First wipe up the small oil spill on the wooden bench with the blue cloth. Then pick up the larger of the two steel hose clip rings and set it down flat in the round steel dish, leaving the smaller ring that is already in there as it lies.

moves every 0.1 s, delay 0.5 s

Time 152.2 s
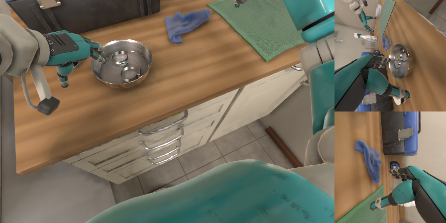C561 R532558363520592533421495561063t510492581i514568582m502570582r492571580l481569567e561545297 L463558305479595525431504428063t510508581i514431582m503430583r492430581l481432568e427553251

hold
hold
hold
hold
hold
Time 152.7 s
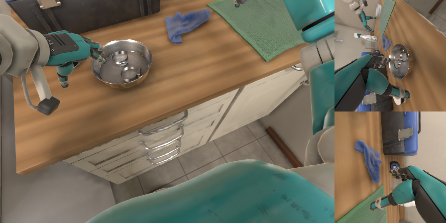C561 R532558363520592533421495561063t510492581i514568582m502570582r492571580l481569567e561545297 L463558305479595525431504428063t510508581i514431582m503430583r492430581l481432568e427553251

done
